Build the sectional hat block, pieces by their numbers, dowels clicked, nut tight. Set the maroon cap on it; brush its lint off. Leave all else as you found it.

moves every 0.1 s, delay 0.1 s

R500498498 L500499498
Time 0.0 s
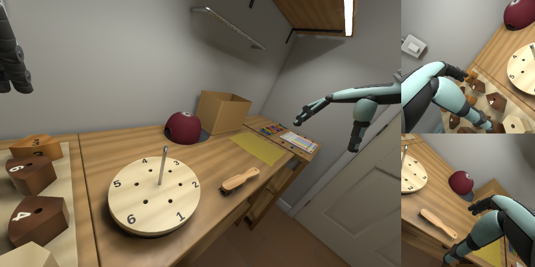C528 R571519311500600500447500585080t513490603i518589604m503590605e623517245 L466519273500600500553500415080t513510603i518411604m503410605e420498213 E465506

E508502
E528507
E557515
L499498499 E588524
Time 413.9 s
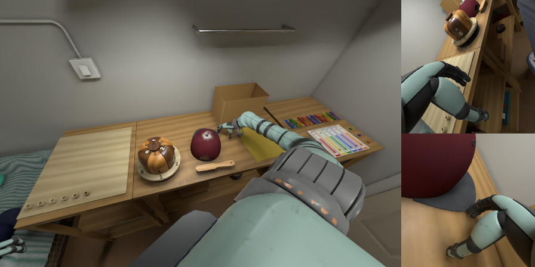C549 R544660387500600501418499557069t513499604i518580605m504581605e594594312 L381627242500600499454499411061t513498604i517424605m503424606e390575155 E459546

R489500497m500502500
R487500496m500501500
R486500495
R486500495m501500500
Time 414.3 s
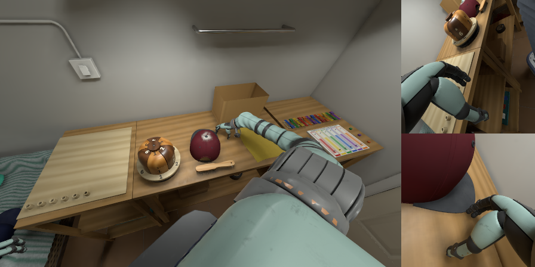C549 R540660386500600501418499557069t513499604i518580605m503582605e593595313 L381627242500600499454499411061t513498604i517424605m503424606e390575155 E459546

R488500496
R493500497m501499500
hold
Ri500499500
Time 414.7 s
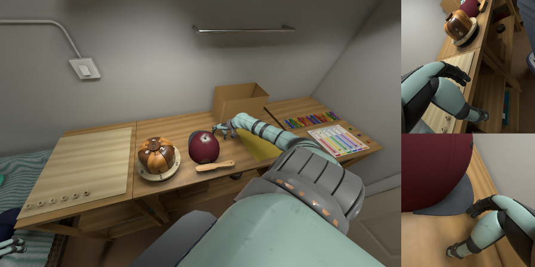C549 R536660385500600501418499557069t513499604i518580605m503581605e592595314 L381627242500600499454499411061t513498604i517424605m503424606e390575155 E459546

Rm501499501
R500498498t500497500i500502500m501502501 L502498501500499500500t500503500i500497500m500497500
R499488498t500492500i500508500m501508501 L507496509500495499500t500508500i500491500m500492500
R497474498t500491499i500509499m501512500 L514494520500490499500t500513499i500489500m500487500
R489460497499500501500i500507499m500507499 L522492532499485498500i500490499
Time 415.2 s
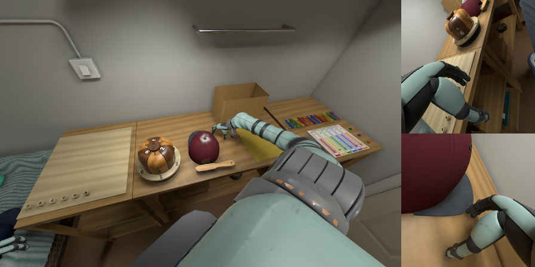C549 R535658384500600501418499557074t513496604i518582605m504583606e593594314 L382626244501600499457499410067t513500605i517421606m503421606e389575155 E459546

R480450495498501501500 L529490542499480497500
R474447493497501501500 L532488547500477497500e490516535
R469449491497501502500m499499500 L533488548501476497500e493522542
R460457489497502503500 L534488549501475497500e495523550
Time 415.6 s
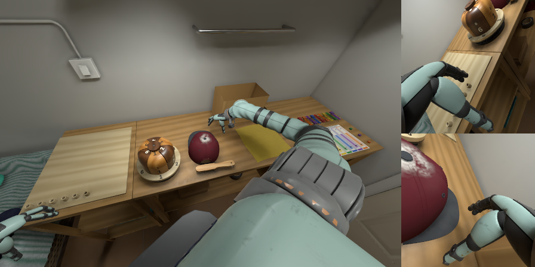C549 R527638383499600499419500558080t513490603i518589604m504590605e596582318 L394623262504600498484498401080t513511603i517412604m503411606e385579167 E459546

R453467487496502503500 L534487549501475497500e498521557
R448475486496502503500 L534488549501476497500e502519563
R444481485496502503500 L534488549502476497500e507516567
R443483485496502504500 L534488549502475497500e513512568
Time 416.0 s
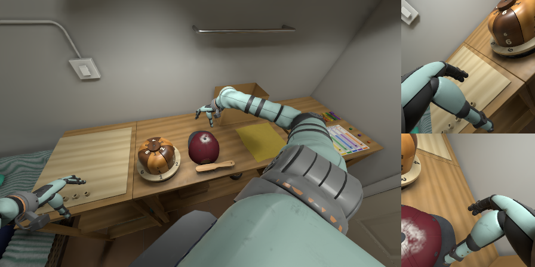C549 R507624377495600494421500561080t513490603i518589604m503590605e589578326 L409618284509600501521499402080t513511603i517412605m503411606e384588192 E459546

R444483484496503504500 L534488548502476497500
R445483484496503504500 L534488547502476497500
R448484485496502504500 L534488547503476498500
R460487488497501503500 L533488546503476498500
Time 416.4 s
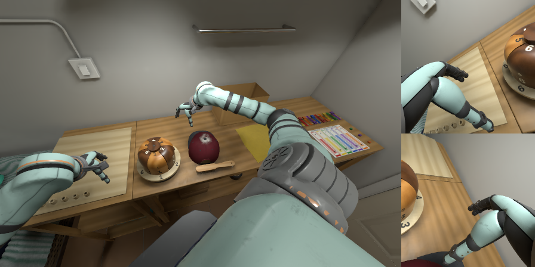C549 R482617370490599488423501564080t513490603i518589604m503590605e572582335 L424614306513599507556499417080t513511603i517412605m503411606e392591222 E459546

R473491491498501502500 L531489543503478498500
R486494494 L526491533502483499500
L518494521502488500500
R500498498 L509496509501494500500
